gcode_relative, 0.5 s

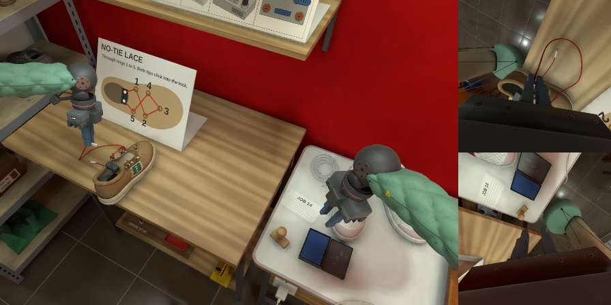R 570 -431 196, -11 23 -97, -90 -44 0, 24. L 685 312 147, -36 4 -93, 93 -1 -36, 6. Base. Camera 151 -287 928, 60 16 -79, 24 -97 -1

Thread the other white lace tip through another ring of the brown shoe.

T1 G91 G1 X0.0 Y-0.2 Z-0.1
T2 G91 G1 X4.6 Y-90.2 Z-7.9 A-1.2 B0.5 C-1.1 S6.2
